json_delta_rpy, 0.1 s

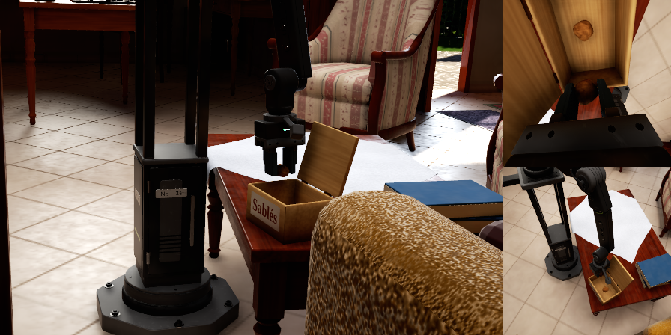R 416 154 111, 7 4 -100, 19 -98 -3, 33. Camera 1801 -364 513, -92 30 -26, 30 95 5

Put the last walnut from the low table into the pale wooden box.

{"arm": {"position": {"x": 11.6, "y": -0.2, "z": -18.5}, "rotation": {"roll": 0.4, "pitch": -0.4, "yaw": -0.1}, "grip": 0.21}}
